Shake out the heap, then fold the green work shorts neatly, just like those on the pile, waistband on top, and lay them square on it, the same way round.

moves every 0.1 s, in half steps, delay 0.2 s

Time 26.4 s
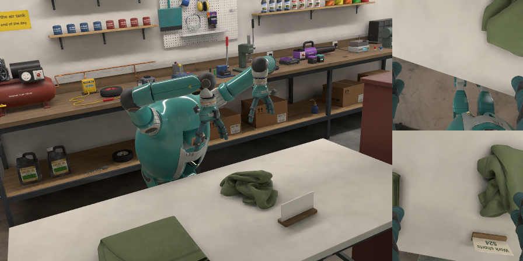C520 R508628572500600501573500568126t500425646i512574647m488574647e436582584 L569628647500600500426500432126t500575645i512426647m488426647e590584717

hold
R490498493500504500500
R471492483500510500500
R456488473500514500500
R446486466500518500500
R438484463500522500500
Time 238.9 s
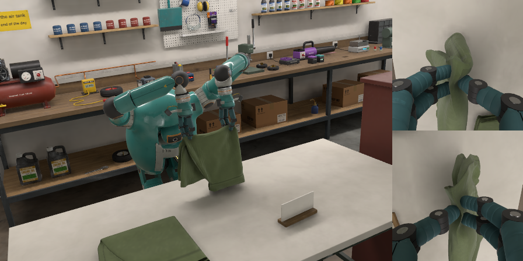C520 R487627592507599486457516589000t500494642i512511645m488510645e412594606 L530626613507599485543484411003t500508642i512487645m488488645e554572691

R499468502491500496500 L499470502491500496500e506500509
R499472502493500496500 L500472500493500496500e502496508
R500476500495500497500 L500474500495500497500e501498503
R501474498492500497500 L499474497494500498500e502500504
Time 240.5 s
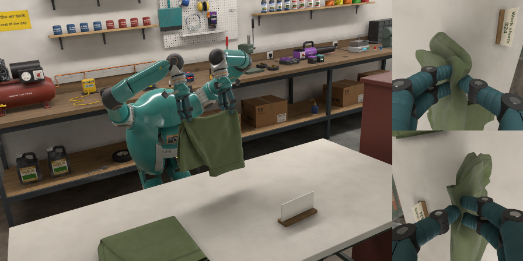C520 R488610590515594469459534585000t500494642i512511645m488510645e411586609 L531610611515594469541466416003t500509643i512488645m488488645e556573693

hold
hold
L499498502
hold
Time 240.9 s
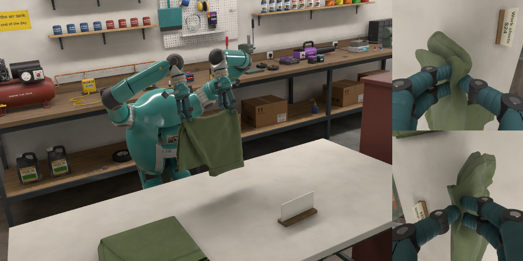C520 R488610590515594469459534585000t500494642i512511645m488510645e411586609 L531610611515594469541466416003t500509643i512488645m488488645e556573693

hold
hold
hold
hold
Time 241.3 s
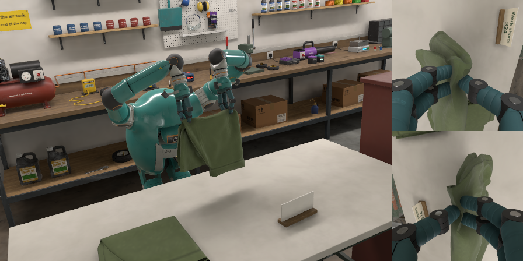C520 R488610590515594469459534585000t500494642i512511645m488510645e411586609 L531610611515594469541466416003t500509643i512488645m488488645e556573693

hold
hold
hold
hold
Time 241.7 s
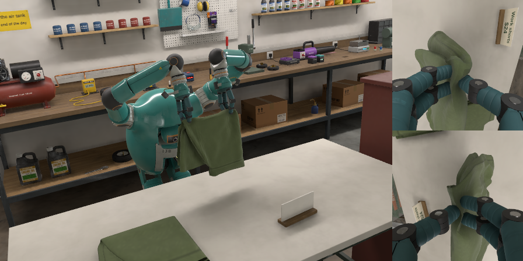C520 R488610590515594469459534585000t500494642i512511645m488510645e411586609 L531610611515594469541466416003t500509643i512488645m488488645e556573693

hold
hold
hold
hold
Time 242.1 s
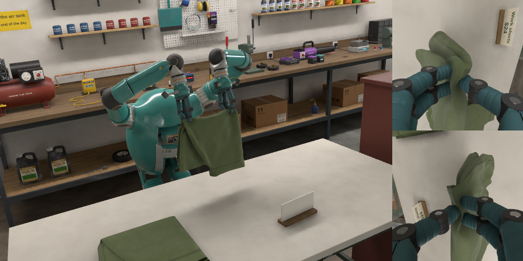C520 R488610590515594469459534585000t500494642i512511645m488510645e411586609 L531610611515594469541466416003t500509643i512488645m488488645e556573693

hold
hold
hold
hold
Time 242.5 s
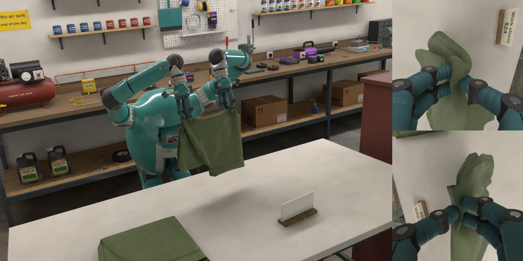C520 R488610590515594469459534585000t500494642i512511645m488510645e411586609 L531610611515594469541466416003t500509643i512488645m488488645e556573693

hold
B501498500
B502495500
B504491500
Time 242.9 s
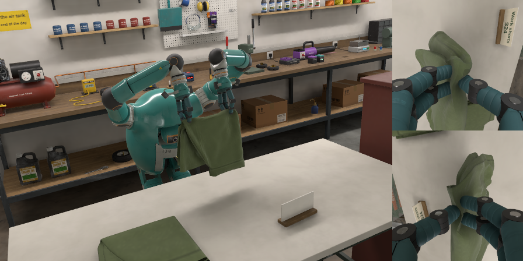C520 R488610590515594469459534585000t500494642i512511645m488510645e411586609 L531609611515594469541466416003t500509643i512488645m488488645e556573693

B505488500
B506485500
B507482500
B509478500
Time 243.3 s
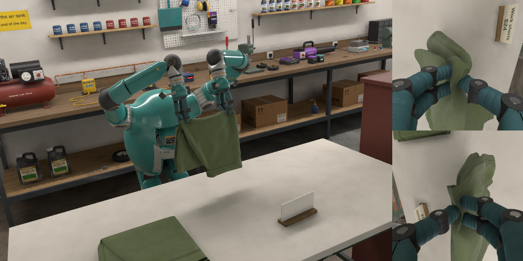C520 R484610586515594469459534585000t500494642i512511645m488510645e408586605 L527610607515594469541466416003t500509643i512488645m488488645e552573689

B510475500
B511473499
B511471499
B512469500
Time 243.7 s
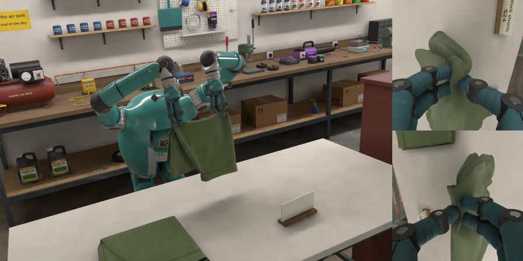C520 R476610577515594469459534585000t500494642i512511645m488510645e400586597 L519610598515594469541466416003t500509643i512488645m488488645e544573680

B513467500
B514466500
B515464500
B515463500
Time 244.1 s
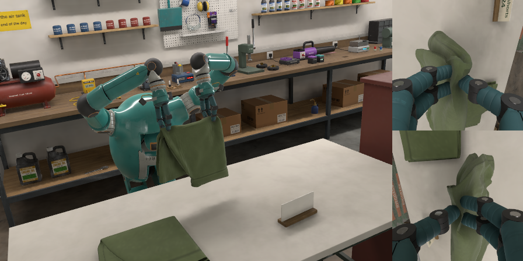C520 R466610566515594469459534585000t500494642i512511645m488510645e389586585 L509609587515594469541466416003t500509643i512488645m488488645e534573669

B515462499
B515462499
B515462500
B515462500
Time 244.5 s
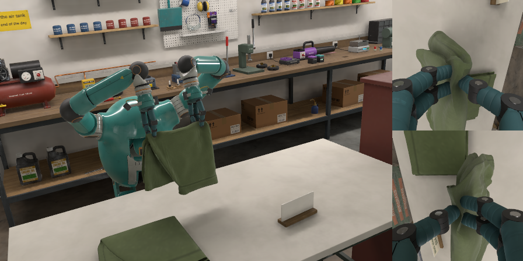C520 R453610553515594469459534585000t500494642i512511645m488510645e377586572 L496609573515594469541466415003t500509643i512488645m488488645e522573656

B516461500
B515462500
B514464500
B514465499
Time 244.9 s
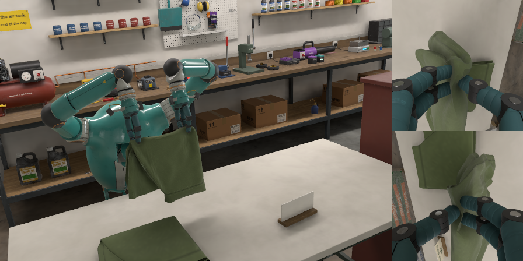C520 R441610539515594469459534585000t500494642i512511645m488510645e365586559 L484610560515594469541466415003t500509643i512488645m488488645e509573642

B514467499
B513469500
B512471500
B510473500
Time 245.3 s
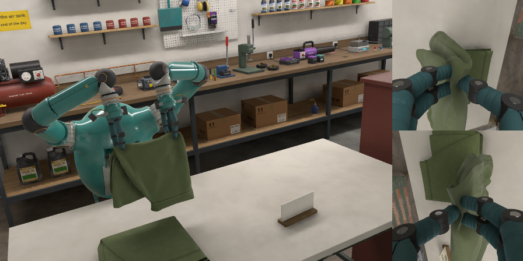C520 R430610527515594469459534585000t500494642i512511645m488510645e354586547 L473610548515594469541466415003t500509643i512488645m488488645e499573630

B509475500
R499498502 B509478500
B508482500
L503500499 B506485500
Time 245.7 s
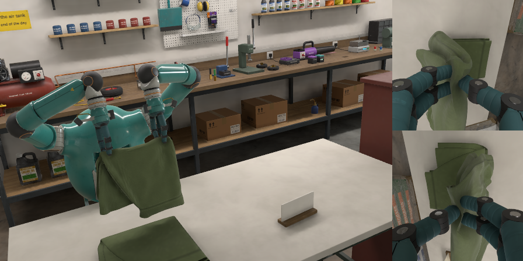C520 R422610519515594469460534585000t500494642i512511645m488510645e346586538 L465609539515594469541466415003t500509643i512488645m488488645e491573621

B505488500
B504491500
B502494500
hold
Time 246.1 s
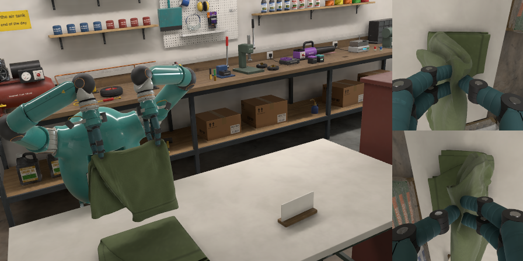C520 R418610514515594469460534585000t500494642i512511645m488510645e342586534 L461609535515594469541466415003t500509643i512488645m488488645e487573617

hold
hold
hold
hold
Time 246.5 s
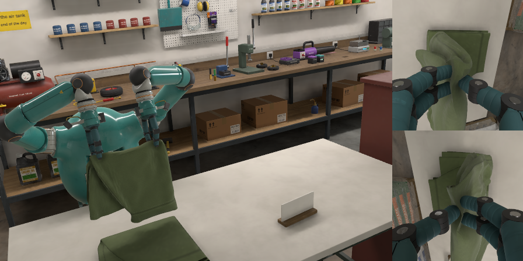C520 R417610514515594469459534585000t500494642i512511645m488510645e341586533 L461609535515594469541466415003t500509643i512488645m488488645e486573616

hold
hold
hold
hold
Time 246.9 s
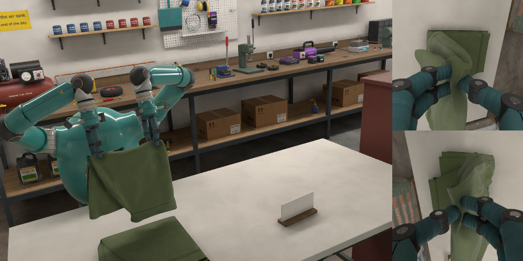C520 R417610514515594469459534585000t500494642i512511645m488510645e341586533 L461610534515594469541466415003t500509643i512488645m488488645e486573616

hold
hold
hold
hold
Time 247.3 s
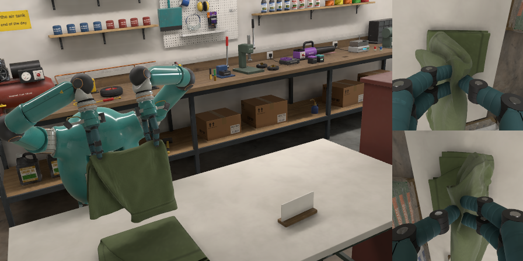C520 R417610514515594469459534585000t500494642i512511645m488510645e341586533 L461610534515594469541466415003t500509643i512488645m488488645e486573616

hold
hold
hold
hold
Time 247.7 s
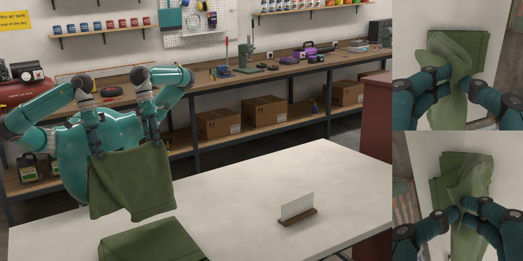C520 R417610514515594469459534585000t500494642i512511645m488510645e341586533 L461610534515594469541466415003t500509643i512488645m488488645e486573616

hold
hold
hold
hold
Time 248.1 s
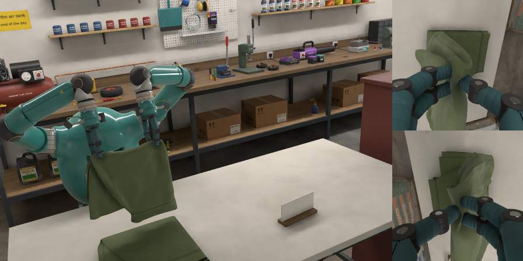C520 R417610514515594469459534585000t500494642i512511645m488510645e341586533 L461610534515594469541466415003t500509643i512488645m488488645e486573616

hold
hold
hold
hold
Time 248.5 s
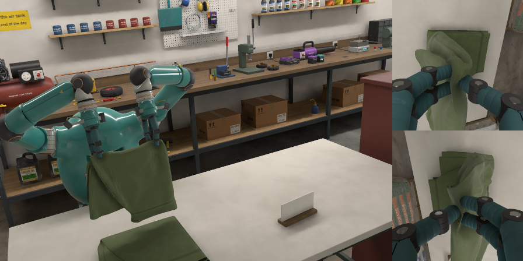C520 R417610514515594469459534585000t500494642i512511645m488510645e341586533 L461610534515594469541466415003t500509643i512488645m488488645e486573616

hold
hold
hold
hold
hold
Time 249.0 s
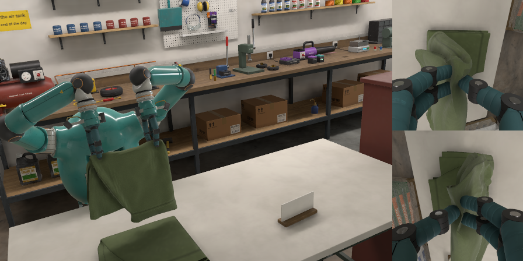C520 R417610514515594469459534585000t500494642i512511645m488510645e341586533 L461610534515594469541466415003t500509643i512488645m488488645e486573616

hold
hold
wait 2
R499500494498500499500 L499500494498500499500
R499500487494500498500 L496500488495500497500
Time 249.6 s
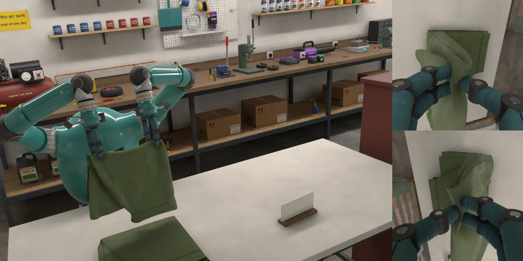C520 R417610514515594469459534585000t500494642i512511645m488510645e341586533 L461610534515594469541466415003t500509643i512488645m488488645e486573616

R499500483494500498500 L497500483494500498500
R501500481494500498500 L501500481494500498500
R503498478495498497500 L504500479495500497500
R505498474493498496500 L505500474493500496500
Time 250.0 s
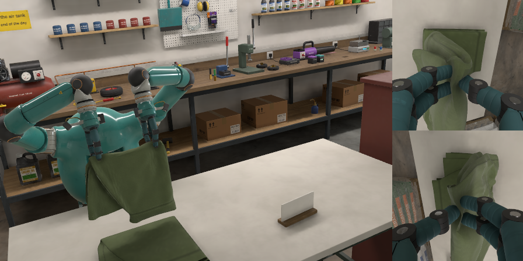C520 R417610511516593466460537584000t500494642i512511645m488510645e340587533 L460610531516593466540462417003t500509643i512488645m488488645e485573615

R508500470491500496500 L507502471491500496500
R513502466489500495500 L512502467489500495500
R518502462487500494500 L518502462487500494500i500520491
R520502456487500494500 L521502454487500494500
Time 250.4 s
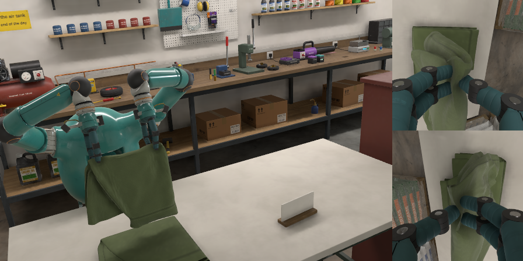C520 R419610504519590461460543581000t500494642i512511645m488510645e340588532 L462610525519590461539457419003t500509643i512488645m488488645e484574613

R525502449487500494500 L525502449487500494500t500476486
R527502446487500494500 L528502447487500494500
R528502447487500494500 L528502447486500493500m500521490
R528502447486500493500e519504501 L528502447486500493500
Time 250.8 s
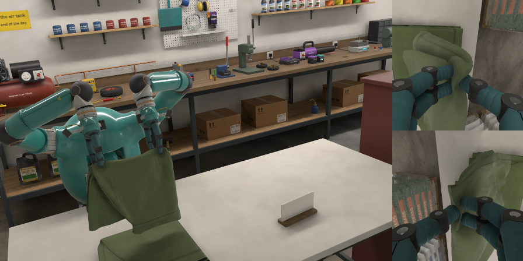C520 R424610494523585453462552577000t500494642i512511645m488510645e344590532 L467611515523585453537448423003t500509643i512489645m488489645e483576608

R526504450486500493500 L526502450487500494500
R524502453487500494500 L524502453487500494500t500475485e490508483
R522504457489500495500 L523502455487500494500
R520504456489500495500 L522502457489500495500
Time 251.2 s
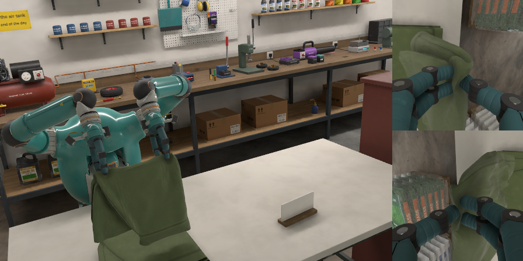C520 R430611482527579445465561571000t500494642i512511645m488510645e348592532 L473611503526579445534439428003t500509643i512489645m488489645e481579604

R520502456491500496500 L522504457491500496500
R522502457492500494500 L522504457491500496500
R522504457492500494500 L522504457491500496500
R522506457491500496500 L520504456491500496500
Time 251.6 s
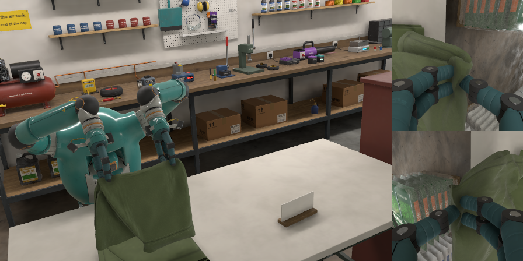C520 R435612472529574440467567567000t500494642i512511645m488510645e353594532 L478612493529574440532433433003t500509643i512489644m488489645e478583599

R520506460491500496500 L521504458492500494500
R517506463491500496500 L520504463492500494500
R515504467491500496500 L515506467491500496500
R514506471491500496500 L513506470491500496500
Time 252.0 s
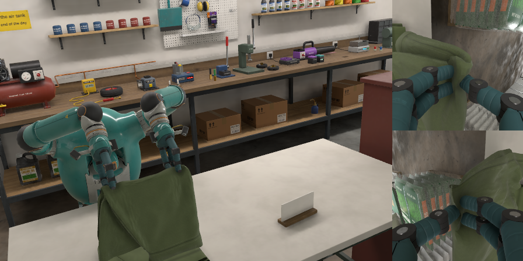C520 R440613463532570436469572563000t500494642i512511645m488510645e359597533 L483613483531570435530428437003t500509643i512489644m488489645e475587593

R513508477492500494500 L513508477491500496500
R509510482492500494500 L508508484491500496500
R506510487 L505510489493500496500
R503512492496502499500 L504514491
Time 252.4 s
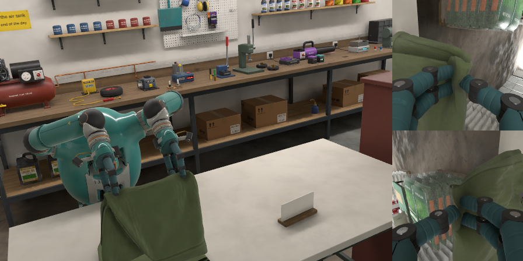C520 R443615456534565432472576558000t500494642i512511645m488510645e362600533 L486615477533565431528424442003t500510644i512489644m488489645e474590591

R502518494 L503520492
R502524494498500499500 L503524495
R502526494 L502524497497500501500
R503526495e495506497 L502526497
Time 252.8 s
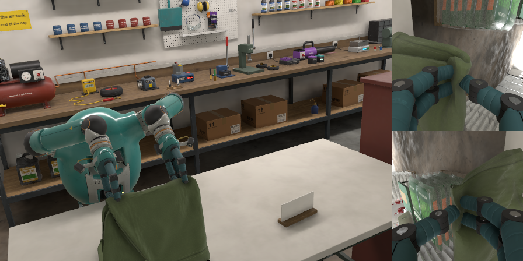C520 R444617455534563430472578556000t500494642i512511645m488510645e362601532 L487618475534563430527422443003t500510644i512489644m488489645e474592590

R502528497498500499500 L501528498498500499500
R500528500 L501528498
R497530501 L500528500
R498524503 L498524503
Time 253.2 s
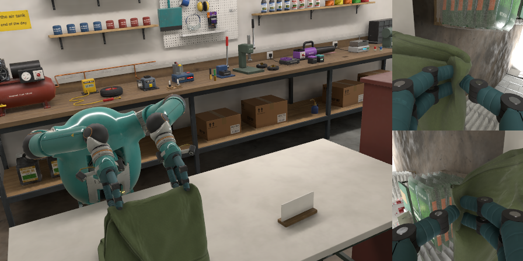C520 R444624454534562429473579555000t500494642i512511645m488510645e360604530 L487624474534562429527421445003t500510644i512489644m488489645e476595590

R498524506 L497526508
R497526508 L496528509
R495526511 L495528511
R493526510 L495526511
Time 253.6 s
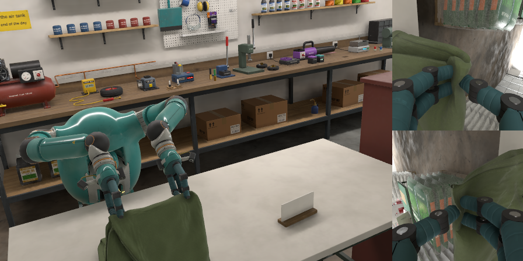C520 R444630454534562429473579555000t500494642i512511645m488510645e358607529 L487631475534562429527421445003t500510644i512489644m488489645e478596591

R496516507 L497514508
hold
hold
hold
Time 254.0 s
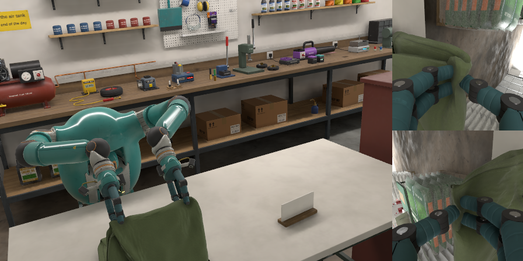C520 R443635456534562429473579555000t500494642i512511645m488510645e355608528 L486635477534562429527421445003t500510644i512489644m488489645e480596592

hold
hold
hold
hold
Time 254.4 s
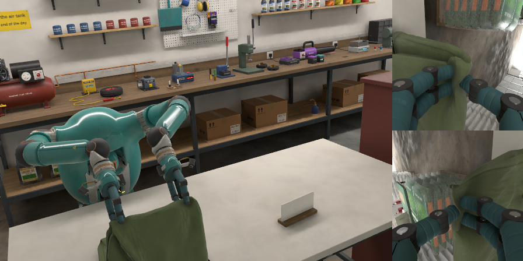C520 R443635456534562429473579556000t500494642i512511645m488510645e355608528 L486635477534562429527421445003t500510644i512489644m488489645e480596592

hold
hold
hold
hold
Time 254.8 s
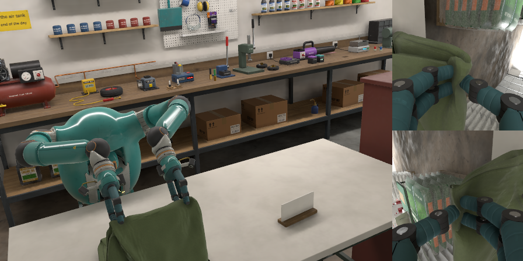C520 R443635456534562429473579556000t500494642i512511645m488510645e355608528 L486635477534562429527421445003t500510644i512489644m488489645e480596592

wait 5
R497506508 L496506507
R494510513502500501500 L494510513502500501500
R492512516 L493512517
R491512518502500501500 L491510518502500501500
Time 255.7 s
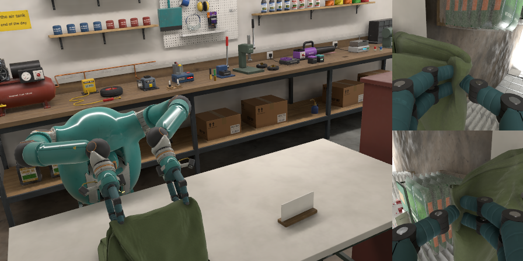C520 R442636457534562429473578556000t500494642i512511645m488510645e354609527 L485636478534562429527422444003t500510644i512489644m488489645e481596593

R489512519503500502500 L491512521503500502500
R490510522 L490512522503500502500e506488509
R489510524504500501500 L489512524503500502500
R487510523506500502500 L489510524503500502500
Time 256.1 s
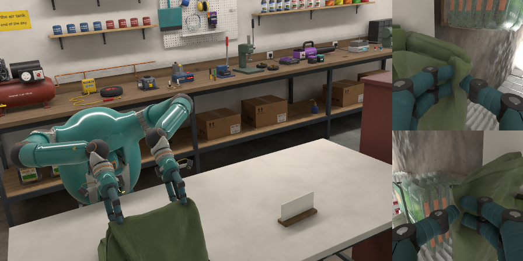C520 R440639462534564431472577557000t500494642i512511645m488510645e350609526 L483639483533564431528423443003t500510644i512489644m488489645e483594595

R489510524505500503500 L489508524506500502500
R489510524503500502500 L489510524506500502500
R489510524503500502500 L489510524503500502500
R489510524503500502500 L489510524503500502500
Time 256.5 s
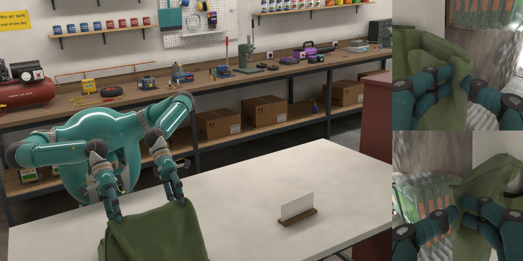C520 R437641467533567433471575560000t500494642i512511645m488510645e347609525 L481641488532567433529425440003t500510644i512489644m488489645e485592597

R490510522504500501500 L489510524503500502500
R488508521503500502500e488492499 L490510522503500502500
R488510521503500502500 L488510521503500502500
R490508522503500502500 L488508521504500501500
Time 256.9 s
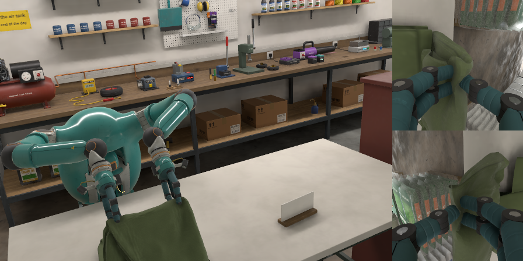C520 R435643472532569435470573562000t500494642i512511645m488510645e344608525 L478644493531569434530427438003t500509644i512489644m488489645e487591600

R490508522504500501500 L490508522504500501500
R491508521504500501500 L491508521503500502500
R489510519503500502500 L489510519503500502500
R491508518503500502500 L489508519503500502500
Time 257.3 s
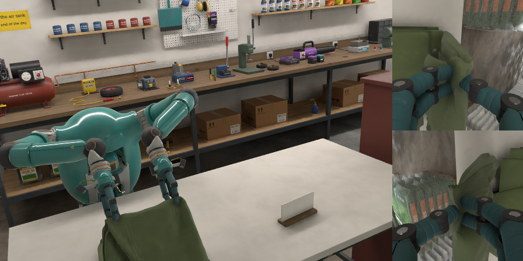C520 R433646477531571437469570564000t500494642i512511645m488510645e341608525 L476646498531571436531429436003t500509644i512489645m488489645e488590602

R495504511 L494504513
Le496492502
R499500502
hold
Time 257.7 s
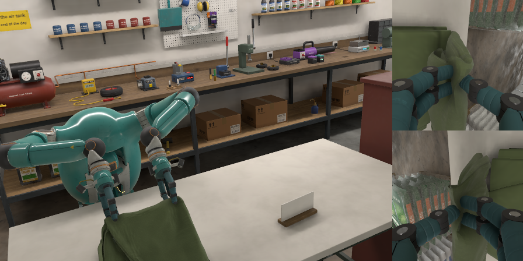C520 R431647480530572438468569565000t500494642i512511645m488510645e340608525 L475647501530572437531431435003t500509644i512489645m488489645e489589603

hold
hold
hold
hold
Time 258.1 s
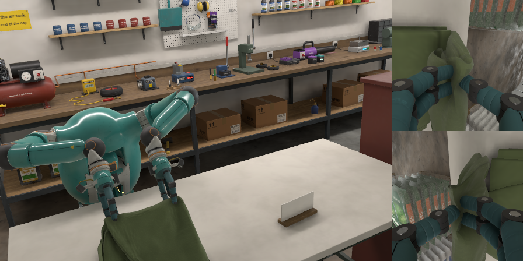C520 R431647480530572438468569565000t500494642i512511645m488510645e340608525 L475647500530572437531431435003t500509644i512489645m488489645e488589603

L500500500
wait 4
L502500501
R497502505498500499500 L499502504
R494508513 L494508513498500499500
R491514518498500499500 L489514519
R490516522498500499500 L489514524498500499500
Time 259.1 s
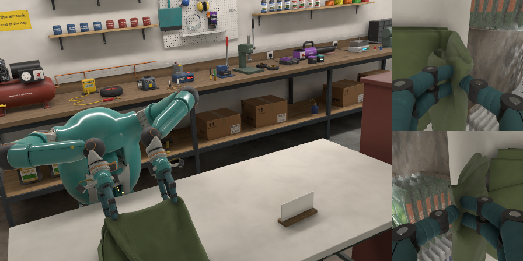C520 R431648481531572437469570564000t500494642i512511645m488510645e339609524 L474648501530572437531430435003t500509644i512489645m488489645e489589603

R490514522498500499500 L490514522498500499500
R489514519498500499500 L488514521497500501500
R489516519498500499500 L488516521497500501500
R491516521498500499500 L491516521498500499500
